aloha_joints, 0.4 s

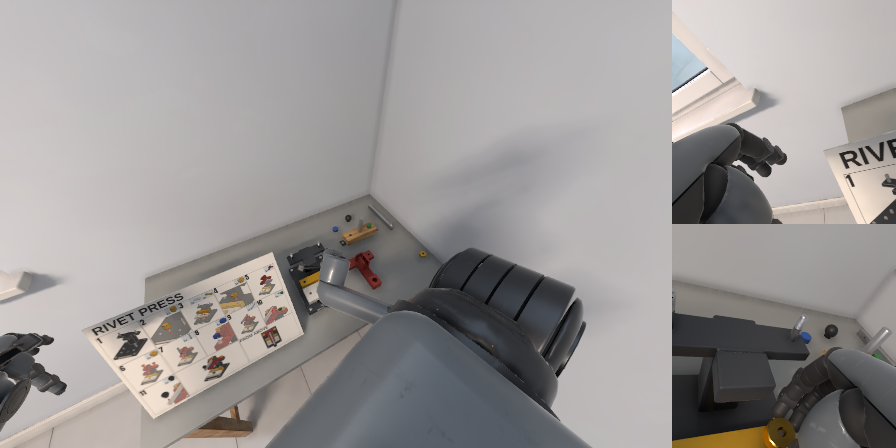R joints -18 25 -19 106 -19 -64 87, 446 -334 843, 15 11 -98, 59 -80 1, 24, tips 15 27 123, 26 69 124, 6 67 123, -13 41 62. L joints 13 51 -23 122 25 -80 53, 556 267 1058, 1 -2 -100, -98 -18 0, 96, tips 17 13 122, 29 -106 123, 6 -107 125, -18 -107 121. Torso joints 792. Base. Head -44 47. Camera 106 -55 1547, 49 -48 -73, -70 -71 0
[0.235, 0.897, -0.404, 2.124, 0.442, -1.403, 0.932, 1.00, 0.017, 0.013, 0.122, 0.029, -0.106, 0.123, 0.006, -0.107, 0.125, -0.018, -0.107, 0.121, -0.310, 0.430, -0.331, 1.851, -0.331, -1.113, 1.520, 0.25, 0.015, 0.027, 0.123, 0.026, 0.069, 0.124, 0.006, 0.067, 0.123, -0.013, 0.041, 0.062, 0.792, 0.000, 0.000, 0.000, -0.774, 0.814]

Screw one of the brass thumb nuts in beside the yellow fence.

[0.235, 0.898, -0.403, 2.126, 0.443, -1.404, 0.932, 1.00, 0.017, 0.013, 0.122, 0.029, -0.106, 0.123, 0.006, -0.107, 0.125, -0.018, -0.107, 0.121, -0.344, 0.584, -0.347, 1.895, -0.172, -0.938, 1.350, 0.04, 0.020, 0.059, 0.111, 0.024, 0.053, 0.120, 0.006, 0.053, 0.119, -0.013, 0.040, 0.062, 0.791, 0.000, 0.000, 0.001, -0.774, 0.814]
